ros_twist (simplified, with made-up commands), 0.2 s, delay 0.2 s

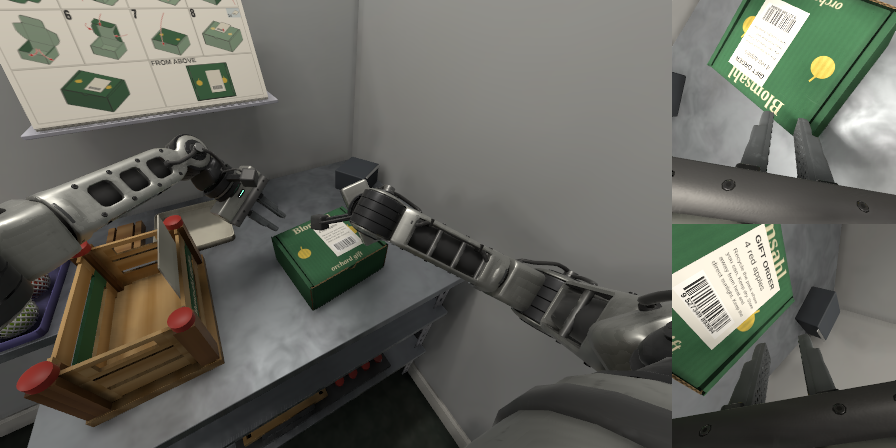R 503 -258 151, 75 -27 -61, 66 15 74, 30. L 561 -88 140, -7 -59 -80, -51 71 -48, 22. Base. Head -24 41. Camera 117 -35 505, 68 -31 -66, -41 -91 0

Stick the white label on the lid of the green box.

right_twist: {linear: {x: 0.165, y: -0.128, z: 0.095}, angular: {x: 0.00, y: 0.01, z: -0.26}}
right_gripper: {position: 0.060}
left_twist: {linear: {x: 0.007, y: 0.060, z: 0.134}, angular: {x: 0.00, y: 0.00, z: 0.00}}
left_gripper: {position: 0.060}
cmd_vel: {linear: {x: 0.000, y: 0.000}, angular: {z: 0.00}}
head: {pan: 0.00, tilt: 0.00}
